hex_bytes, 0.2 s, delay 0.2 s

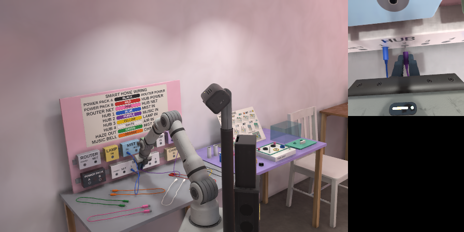R -276 861 2042, -29 86 41, 82 0 58, 11. Base. Camera 1691, -1 25 97, 100 6 0

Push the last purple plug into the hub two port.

83D7FF81B800800800FFA800800800
